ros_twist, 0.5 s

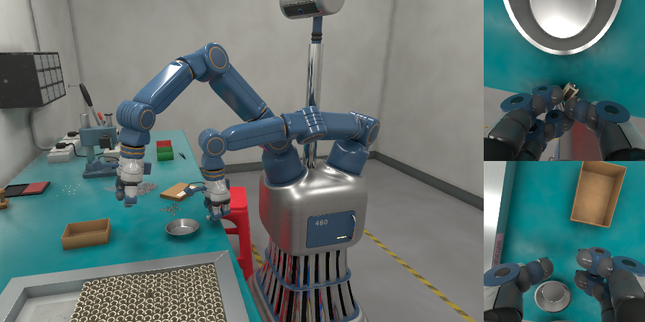R 262 -654 124, 4 -20 -98, -99 -17 0, 24, tips 0 -24 108, 15 22 109, -15 23 110. L 234 -419 31, 0 0 -100, -96 -29 0, 0, tips 0 12 109, 15 -10 112, -16 1 106. Camera 1087 -560 486, -92 24 -32, 25 97 -1

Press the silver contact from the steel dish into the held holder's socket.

right_twist: {linear: {x: 0.000, y: 0.000, z: 0.000}, angular: {x: 0.00, y: 0.00, z: 0.00}}
right_gripper: {position: 0.024}
right_thumb: {thumb_x: 0.000, thumb_y: 0.000, thumb_z: 0.000}
right_index: {index_x: 0.000, index_y: 0.000, index_z: 0.000}
right_middle: {middle_x: 0.000, middle_y: 0.000, middle_z: 0.000}
left_twist: {linear: {x: 0.000, y: 0.000, z: -0.025}, angular: {x: 0.00, y: 0.00, z: 0.00}}
left_gripper: {position: 0.000}
left_thumb: {thumb_x: 0.000, thumb_y: 0.000, thumb_z: 0.000}
left_index: {index_x: 0.000, index_y: 0.000, index_z: 0.000}
left_middle: {middle_x: 0.000, middle_y: 0.000, middle_z: 0.000}
